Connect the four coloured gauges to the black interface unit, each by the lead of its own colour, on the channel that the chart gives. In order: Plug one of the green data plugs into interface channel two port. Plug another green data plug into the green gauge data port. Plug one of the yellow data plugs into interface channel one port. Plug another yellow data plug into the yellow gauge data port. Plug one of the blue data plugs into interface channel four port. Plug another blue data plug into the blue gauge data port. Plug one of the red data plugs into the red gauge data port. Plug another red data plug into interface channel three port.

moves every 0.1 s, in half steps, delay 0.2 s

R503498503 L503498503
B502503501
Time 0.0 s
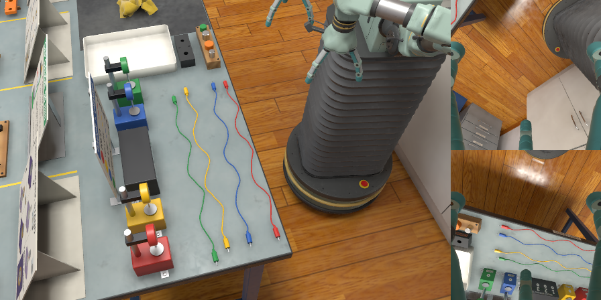C556 R555724542500600500505500400142t500418647i571541647m429541647e555675611 L579713467500600500495500600142t500582647i571459647m429459647e640655431

B507509504
B514519508
B520529512
B527538516
L497502488 B532545520
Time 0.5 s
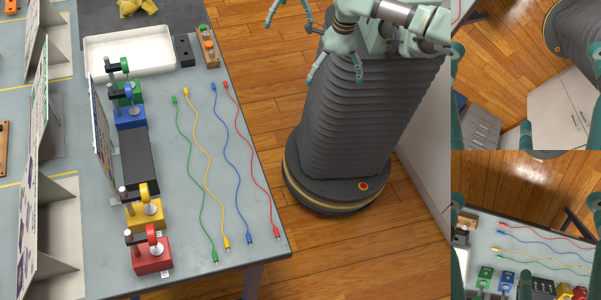C556 R553723537500600499506499400142t500418647i571541647m429541647e552675607 L578713463500600500494500600142t500582647i571459647m429459647e639655428

B537552522
B539556524
B541559525
B541559526
B541559525
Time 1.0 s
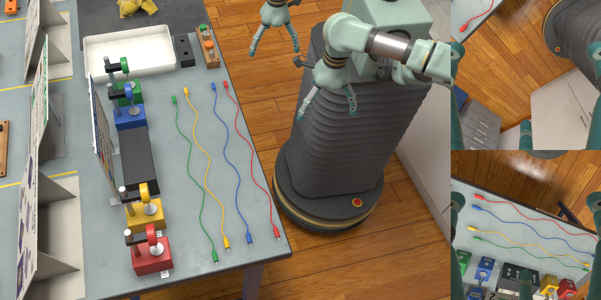C556 R538724503500600500513500401142t500418647i571541647m429541647e534675576 L568714431500600500487500599142t500582647i571459647m429459647e633655404

B539555523
B536551521
B531544519
B526537516
B519527512
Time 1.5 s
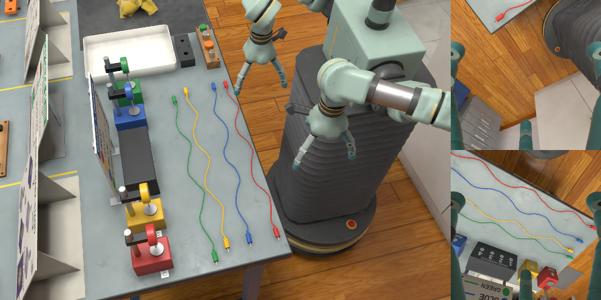C556 R526724465500600500521500402142t500418647i571541647m429541647e515675538 L561714395500600501479500598142t500582647i571459647m429459647e628655373

B513518508
hold
hold
hold
hold
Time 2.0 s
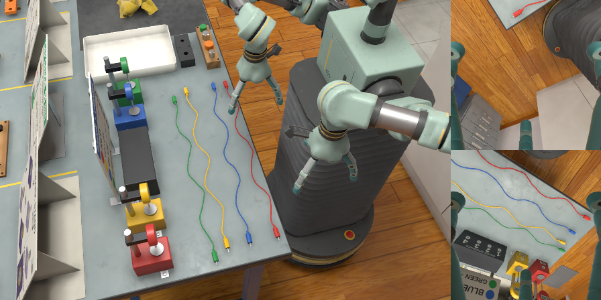C556 R522724451500600500524500403142t500418647i571541647m429541647e508675520 L560714382500600500476500597142t500582647i571459647m429459647e627654360

hold
hold
hold
hold
hold
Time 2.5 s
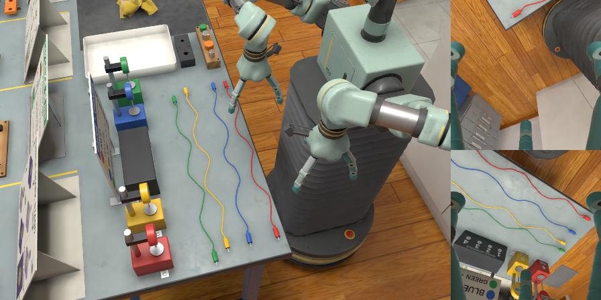C556 R522724452500600500524500403142t500418647i571541647m429541647e508675519 L560713383500600500476500597142t500582647i571459647m429459647e626655360

L502496506
L503498501500498500500
L503498497501496502500
R502498499 L506498493502492504500
L507496491502486504500
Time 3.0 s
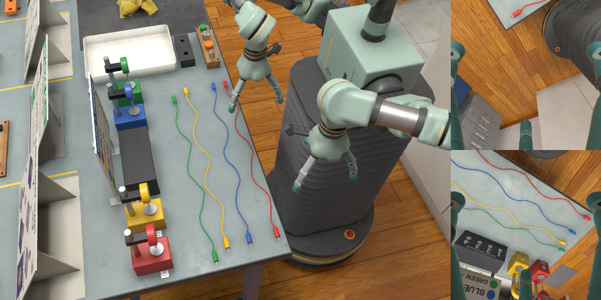C556 R522724452500600500524500403142t500418647i571541647m429541647e508675520 L560713383500600500475500597142t500582647i571459647m429459647e626655360

L510496487504480505500
L511496484505474507500
L514498481508470508500
L514498477508464508500
L515500474510460509500
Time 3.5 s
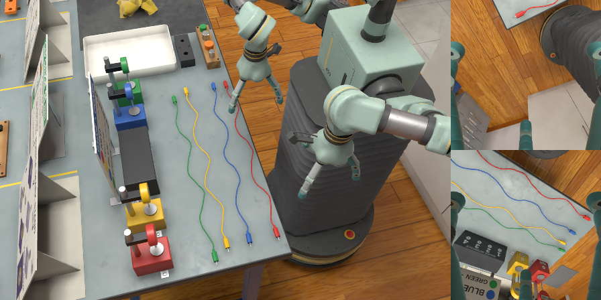C556 R522724451500600500524500403142t500418647i571541647m429541647e508675519 L561713380496600503463496593142t500582647i571459647m429459647e630658358

L516502471511456510500
L516506471513452510500
L514508472517448508500
L511512471518446507500
L509516475523444508500
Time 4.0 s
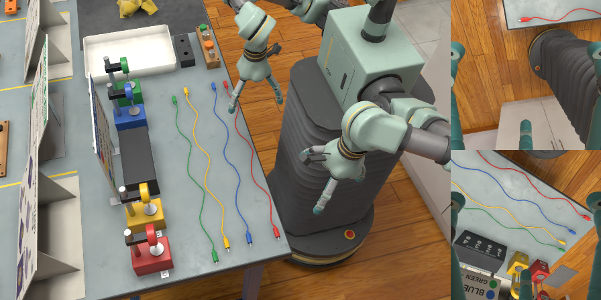C556 R522724451500600500524500403142t500418647i571541647m429541647e508675520 L564714373487599509436485575142t500582647i571459647m429459647e638667354

L505520476525444507500e521582467
L500522480528442505500e512586467
L494526485529444503500e501588467
L487528490530444500500e494586470
L479528496532444497500e480588469
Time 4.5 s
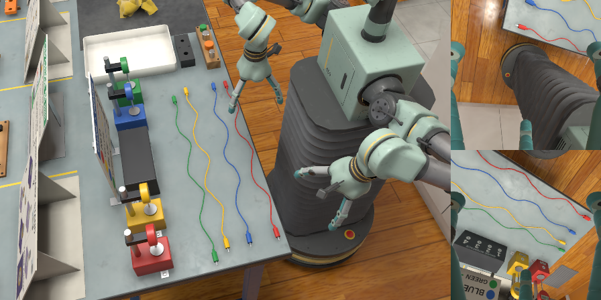C556 R522724451500600500524500403142t500418647i571541647m429541647e508675520 L564719368476595520413470538142t500582647i571459647m429459647e644683347

L471528504535446496500e468590470
R502498504 L464526511536448493500e455588472
L454524520535450489500e441582473
L447518527534452488500e427574477
Re501500497 L440512537530456485500e415564480
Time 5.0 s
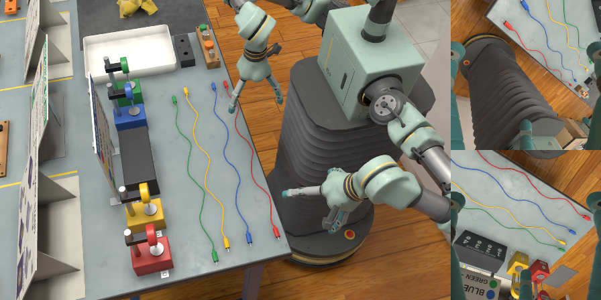C556 R522724451500600500524500403142t500418647i571541647m429541647e508675520 L558725368468589532405469492142t500582647i571459647m429459647e641702341

L435506546528458484500e406554484
L430496554524458481500e394540487
Re500498496 L425488563524458479500e382524494
Re501500497 L426480567519460479500e383506501
Re501504497 L428474570513462479500e383490507
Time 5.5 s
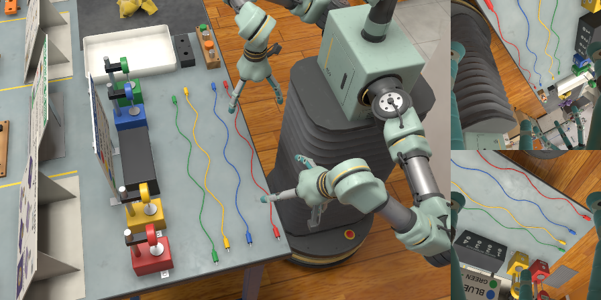C556 R522724451500600500524500403142t500418647i571541647m429541647e508675520 L544727376466585541411486456142t500582647i571459647m429459647e623715337

Re501502497 L431468573508462479500e382472514
L435464576502460480500e387458521
L440466578497460477500e386442529
L444472577490458476500e391432536
L449486568483458475500e400418545
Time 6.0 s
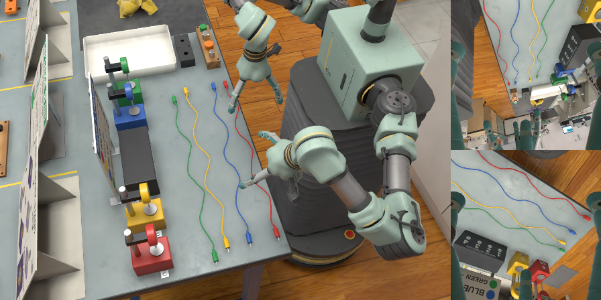C556 R522724451500600500524500403142t500418647i571541647m429541647e508675520 L528722391469587537428504431142t500582647i571459647m429459647e598712339

L455502552474460474500e412418549
L463516536467462475500e426424550
L471524519466464476500e436432549
L476528506464466478500e445436550
L482530495462468482500e453442548
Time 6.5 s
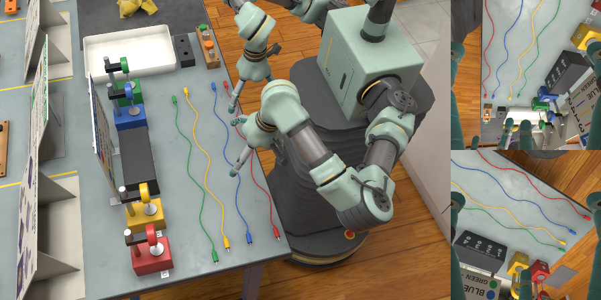C556 R522724452500600500524500403142t500418647i571541647m429541647e508675520 L518722402479597514452502412142t500582647i571459647m429459647e577695348

L487526486460470483500e460442548
L490522478459470485500e464446548
L493514473460468489500e469446548
L495508467459468491500e472450547
L496500465461470495500e477450547
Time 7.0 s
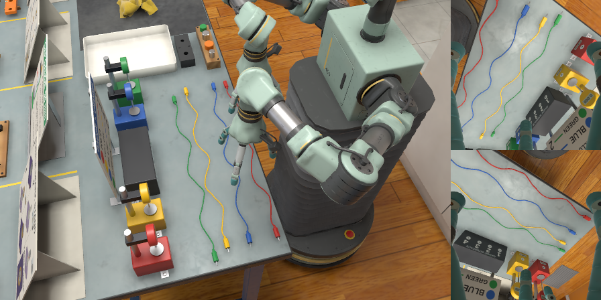C556 R522724451500600500524500403142t500418647i571541647m429541647e508675519 L514728398493598482473481406142t500582647i571459647m429459647e567682358

L498494464460472498500e480454545
L499488463462474499500e484458544
L502486464463474501500e487462540
L502482464468476503500e490464537
L504480468469478505500
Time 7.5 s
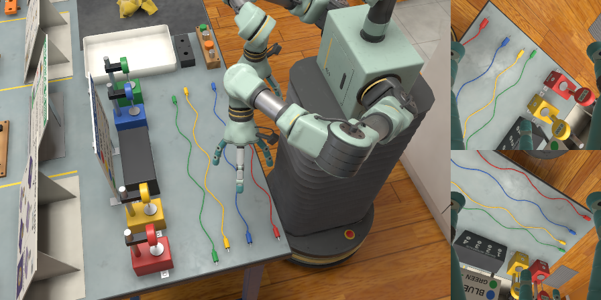C556 R522724451500600500524500403142t500418647i571541647m429541647e508675519 L514728389504589454493454411142t500582647i571459647m429459647e563671367

L504478470473480503500
L506480473476482504500
L505480476479486502500
L505482482482488503500
L504484485486492504500
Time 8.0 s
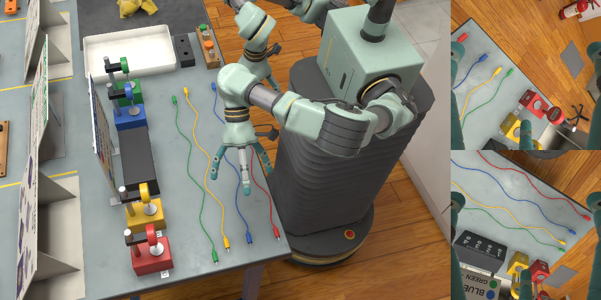C556 R522724451500600500524500403142t500418647i571541647m429541647e508675519 L514724382510578439507438422142t500582647i571459647m429459647e562664374

L505488491490494502500
L504492494494496501500
hold
hold
hold
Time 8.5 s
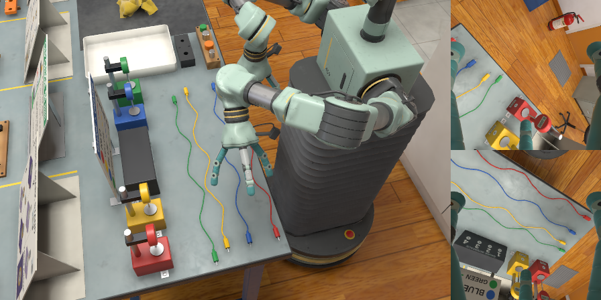C556 R522724451500600500524500403142t500418647i571541647m429541647e508675519 L515722378513572432513431429142t500582647i571459647m429459647e562662377

hold
hold
L504496505
L504494505
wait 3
R484502518505500502500t500503500i497498500m503498500 L494504501t500497500i497502500m503502500
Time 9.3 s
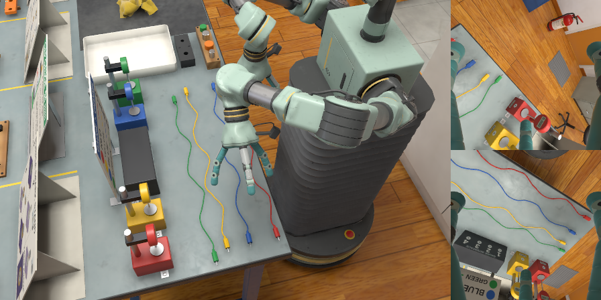C556 R522724451500600500524500403142t500418647i571541647m429541647e508675519 L515721378513572432513430429142t500582647i571459647m429459647e562661377

R460508535512500503500t500512500i490494500m510494500 L486512497t500488500i490506500m510506500
R435514556520500507500i490494500m510494500 L476520495t500488500i490506500m510506500
R418520568527500506500t500510499i491495499m509495499 L470526496t500490500i491505500m509505500
R408522579529500507500t500506500i491495500m509495500 L465532494t500494500i490505500m509505500
R403526583532500508500t500505500i490495500m510495500 L462536492t500495500i490505500m510505500
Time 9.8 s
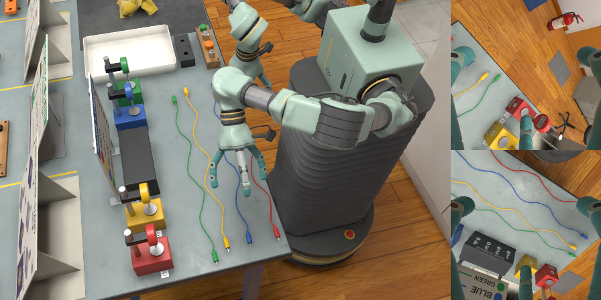C556 R515726457498600508524508403124t500430647i561535647m439535647e508674522 L512724377513572432513431429125t500570647i561465647m439465647e560663377

R400528587533498510500t500505500i490494500m510494500 L460540489501502502500t500495500i491506500m510505500
R399530585533498510500t500507500i490494500m510494500 L458544490t500494500i491506500m510506500
R399530585533500510500t500508500i490494500m510494500 L458548490t500493500i490506500m510506500
R399532585533500510500t500508500i490494500m510494500 L458552490t500492500i490505500m510506500
R399536585534500509500t500508500i490494500m510494500 L463552490t500491500i490506500m510506500
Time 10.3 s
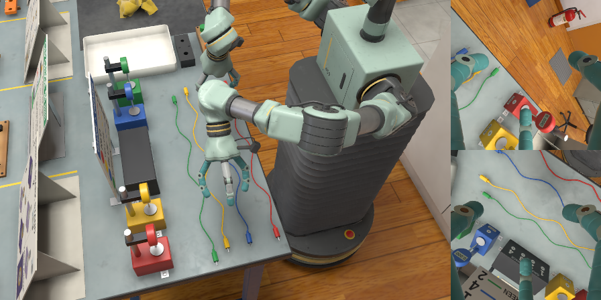C556 R492732476492595531524532408095t500440647i546527647m454527647e510670527 L503733375512572432513431429097t500561647i547473647m453473647e554670378

R401538584534498509500t500509500i490494500m510494500 L466552493t500491500i490506500m510506500
R402542581534498509500t500509500i489494500m511494500 L473548494498502501500t500492500i489506500m511506500
R406546580533498510500t500511500i489494500m511494500 L481544495t500490500i489506500m511506500
R415552571531498511500t500512500i489494500m511494500 L488538497t500488500i489506500m511507500
R428552561526500510500t500512500i489494500m511494500 L491534500t500488500i489507500m511507500
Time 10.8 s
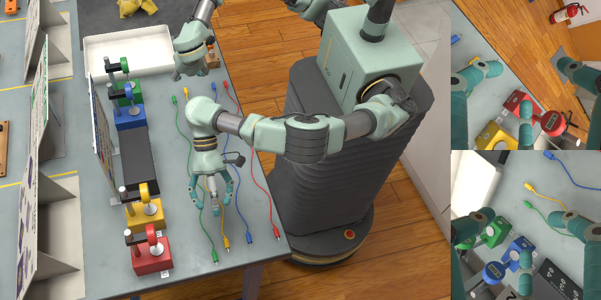C556 R470740494487583554521555419063t500453647i531518647m469518647e509672525 L495745373512572432513431429064t500547647i532482647m469482647e547679379

R450552546521500508500t500512500i490494500m510494500 L496530502t500487500i490506500m510506500
R469546529513500505500t500513500i495497500m505497500 L498522501t500487499i494503499m506503499
R487532514508498503500t500513500i497498500m503498500 L503514501t500487499i496502499m504502499
Rt500503499i495497498m505497498 Lt500497499i494503498m506503498
Rt500510495i484490491m516490491 Lt500490495i483510491m517510491
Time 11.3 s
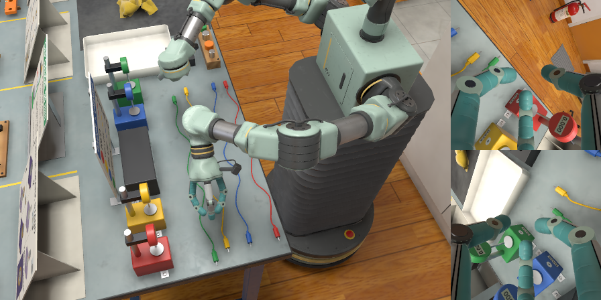C556 R457751506483573567518569430029t500473647i518510647m482510647e505681521 L493752372512572431512430429030t500527647i518489647m482490647e544685379

Rt500504499i496498498m504498498 Lt500496500i500500501m500500501
Rt500512497i490494495m510494495 Lt500499502
Rt500515493i486492490m514492490 Lt500501503i508495504m491495504
Rt500497502i505503503m495503503 Lt500499501
R503496503i511508506m489508506
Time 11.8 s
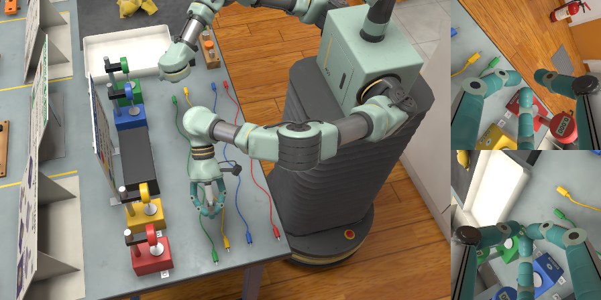C556 R456752506482572567518570431003t500486643i507503642m493503642e505683520 L493752372512572431512430429019t500520646i514492646m486492646e544686379

Lt500499500i501500500
hold
hold
hold
R503500501 L501500502
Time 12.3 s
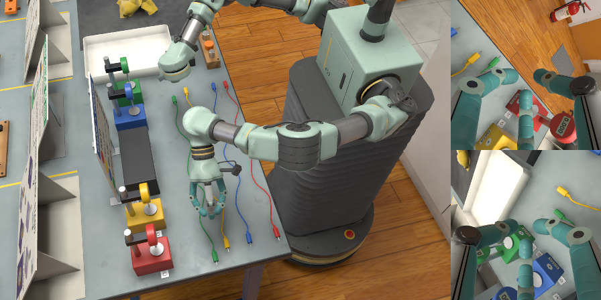C556 R456752506482572567518570431021t500481646i516509647m484509647e505683521 L493752372512572431512430429022t500519647i516491647m483490647e544686379

R503510501e497522497 L501508502e495514504
R503524501e497536497 L503522501e495528504
R503540503e497550497 L503538501e495544504
R503552503e498558494 L503552501e494556502
R503554501e498560494 L503554501e494558502
R503550501e497558493 L503550501e494556502
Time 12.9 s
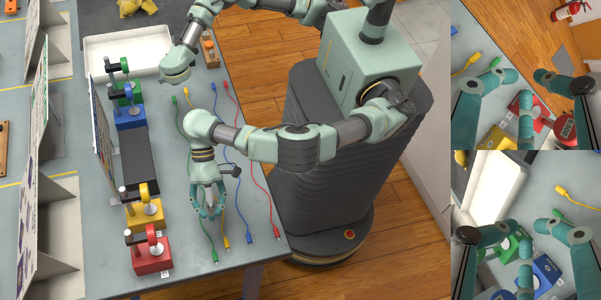C556 R456755506482572567518569430022t500481646i517510647m483510647e504687521 L493755372512572431512430429022t500519647i516491647m483490647e544689379

R503542501e499552494 L503542501e497550503
R503542503e499552494 L503542501e497552503
R503544503e499556494 L503544503e497554503
R503548501e499558494 L503548503e495556504
R501548502e498558494 L501548502e495556504
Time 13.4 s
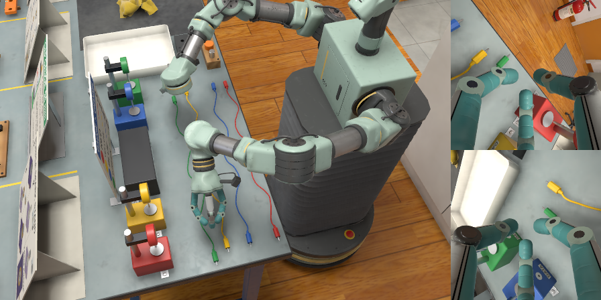C556 R456767506482572567518570431022t500481646i517510647m483510647e504698521 L493767372512572431512430429022t500519647i516491647m483490647e544700379

R501548502e498556494 L501546502e495554504
R503546501e498556494 L501546502e495554504
R503544501e499554494 L503544501e497552503
R503546501e499556494 L503546501e497554503
R503546501e499556494 L503544501e497554503
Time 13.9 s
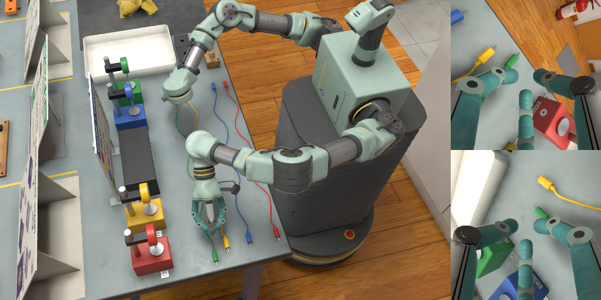C556 R456779506482572567518570431022t500481646i517510647m483510647e504709521 L493779372512572431512430429022t500519647i516491647m483490647e544711379

R503546501e498556496 L503546501e497554503
R503538501e500552496 L503538501e497550503
R502526504e500542496 L503528501e500540504
R502512504
hold
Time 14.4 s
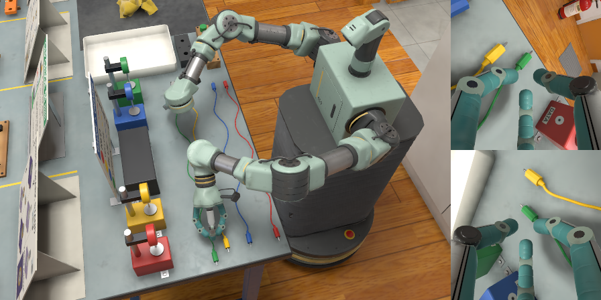C556 R456789506482572567518570431022t500481646i517510647m483510647e504719521 L493789372512572431512430429022t500519647i516491647m483490647e544722379

hold
hold
hold
hold
R498512512 L503508488500496500500
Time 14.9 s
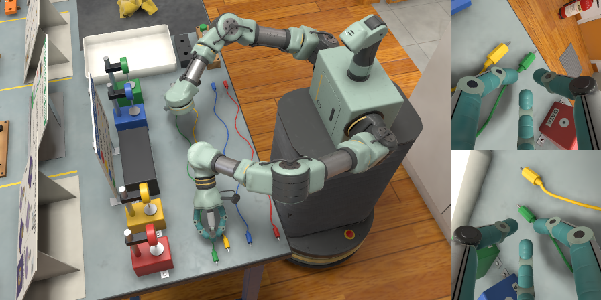C556 R456790506482572567518570431022t500481646i517510647m483510647e504722521 L493791372512572431512430429022t500519647i516491647m483490647e544724379

R496522521 L503520472500492500500
R493536529 L503532462500488500500
R490540528 L503538462500486500500
R494538522 L503536472
R498530516 L505530481
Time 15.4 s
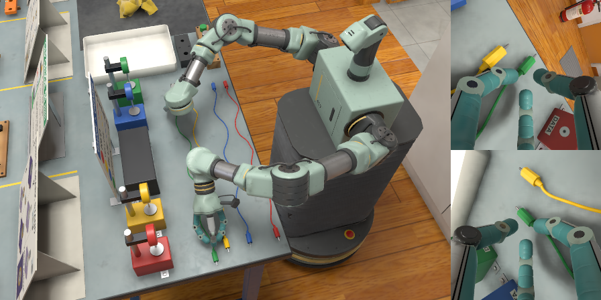C556 R456793508482572567518570431022t500481646i517510647m483510647e503724523 L494793369514572432514430430022t500519647i516491647m483490647e544726378

R501516508 L503518492
hold
hold
Rt500504500i496498500m504498500 Lt500495500i496502500m504502500
Ri495497500m505497500
